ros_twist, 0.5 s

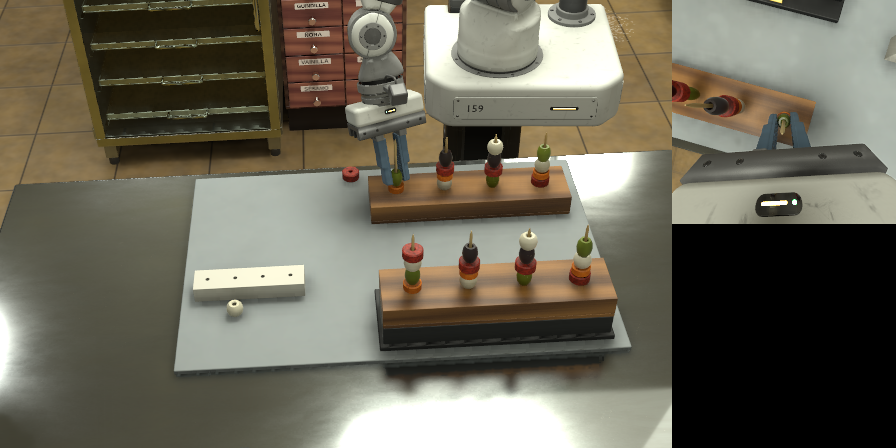R 428 -179 971, 34 16 -93, 43 -90 0, 18. Camera 1651 -162 1930, -75 -7 -65, -6 100 -4

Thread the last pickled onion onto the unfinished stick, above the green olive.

twist: {linear: {x: 0.000, y: 0.000, z: 0.003}, angular: {x: 0.00, y: 0.00, z: 0.00}}
gripper: {position: 0.029}
